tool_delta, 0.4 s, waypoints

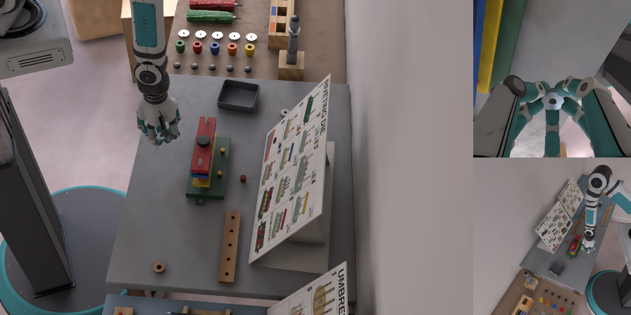R -203 1252 1062, 0 100 0, -80 0 61, 21, tips 0 -19 146, 18 -5 147, 11 16 146, -10 15 146, -16 -6 146. Base. Camera 1346, 0 79 62, 100 0 0

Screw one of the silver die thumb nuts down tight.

R523402450500500498486t500516491i478506486m489480486r513481486l519509487 B500500500
